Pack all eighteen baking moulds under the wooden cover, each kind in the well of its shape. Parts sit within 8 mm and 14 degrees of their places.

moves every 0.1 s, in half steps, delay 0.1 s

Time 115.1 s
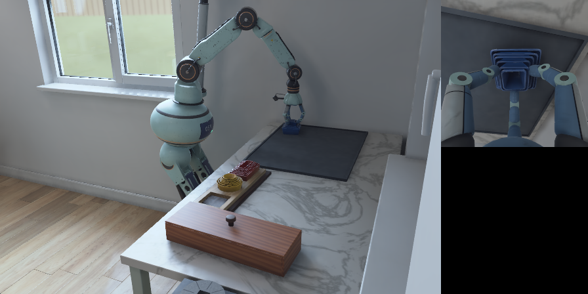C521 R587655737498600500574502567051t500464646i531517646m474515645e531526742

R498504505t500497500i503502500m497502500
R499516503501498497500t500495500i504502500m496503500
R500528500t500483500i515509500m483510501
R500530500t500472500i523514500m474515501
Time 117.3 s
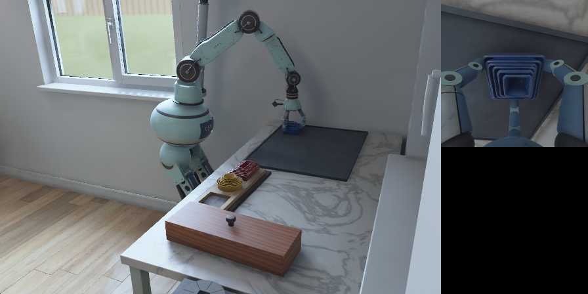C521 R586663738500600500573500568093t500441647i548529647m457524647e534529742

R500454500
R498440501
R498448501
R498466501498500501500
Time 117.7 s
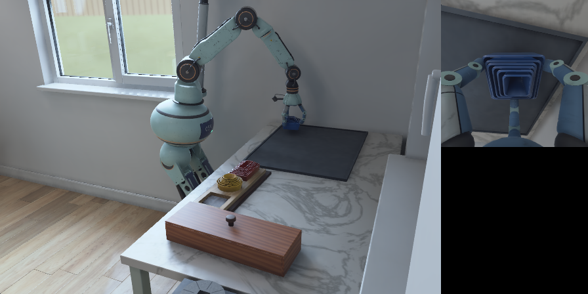C521 R587654738500600500573500568093t500441647i548528647m457524647e530524742

R500482500
R500492500500500500500
hold
hold
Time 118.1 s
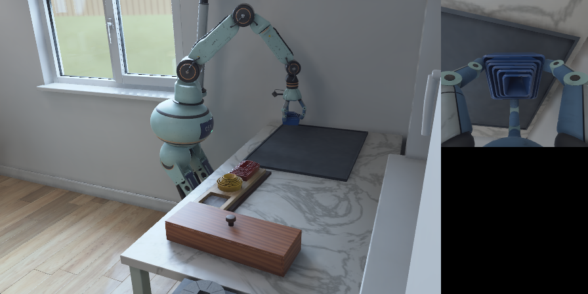C521 R586650738500600500573500568093t500441647i548528647m457525647e527522743

hold
B500497500
B500494500
B500491500
Rt500511500i485489498m514493498 B500489500
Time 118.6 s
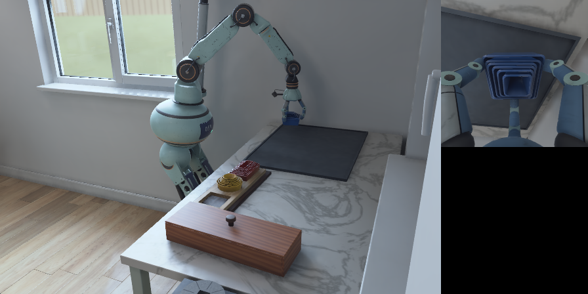C521 R586650737500600500573500568093t500441647i548528647m457525647e527522742

B500486500
R500498500 B500483500
B500480500
B500478501
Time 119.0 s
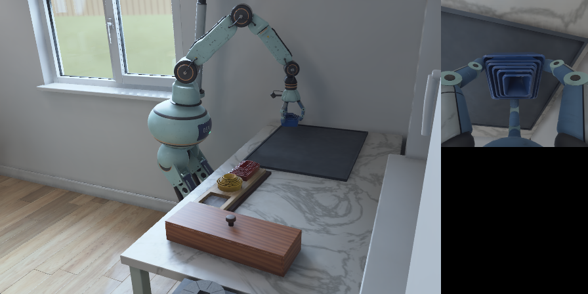C521 R583650732500600500573500568093t500441647i548528647m458525647e524522736

B500476501
B500473500
B499471500
B499469500
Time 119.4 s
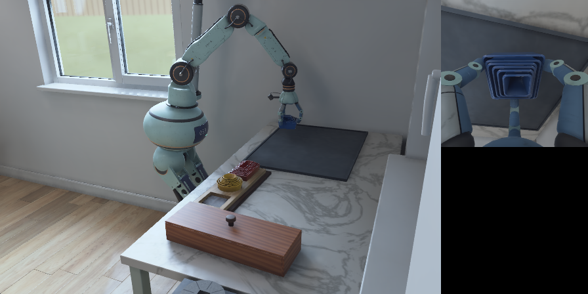C521 R579650723500600500573500568093t500441647i548528647m458525647e520522727

B500467500
B500466500
B500465501
B500464501
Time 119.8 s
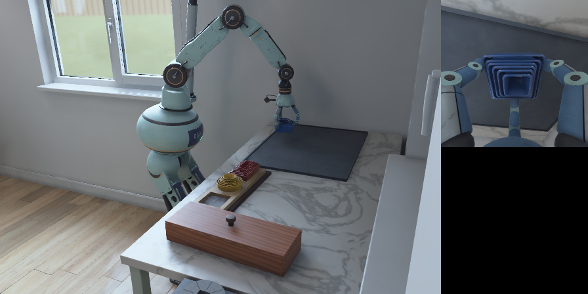C521 R572650710500600500573500568093t500441647i548528647m458525647e513522714

B500462501
B500461500
B500460500
B499460500
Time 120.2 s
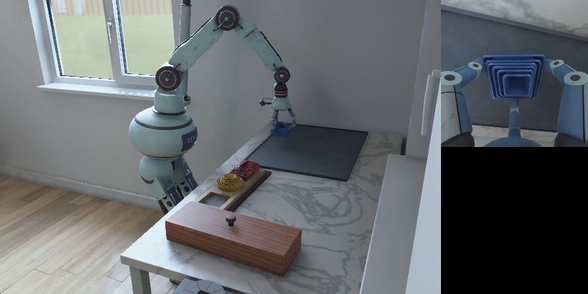C521 R565650695500600500573500568093t500441647i548528647m458525647e506522700

B499460501
B500460501
B500460500
Ri485488498m513492498 B500462500
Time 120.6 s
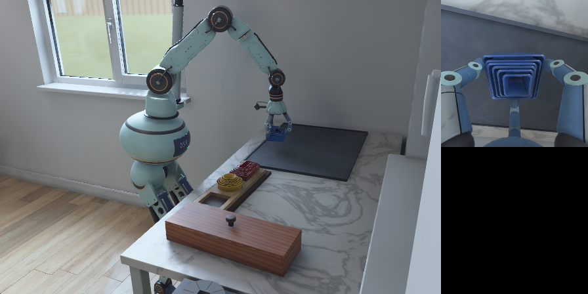C521 R557650680500600500573500569093t500441647i548528647m458525647e498522684

B500462500
B500463501
B500464501
B500465500
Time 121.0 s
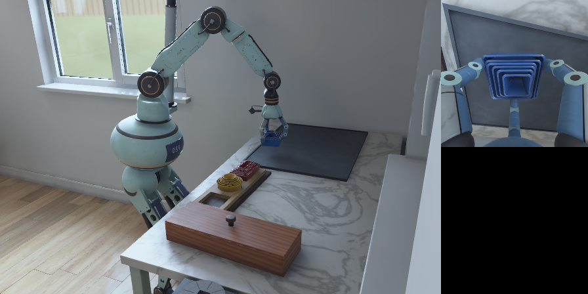C521 R550650665500600500573500569093t500441647i548528647m458524647e491522670

B499466500
B499469500
B500471500
B500473500
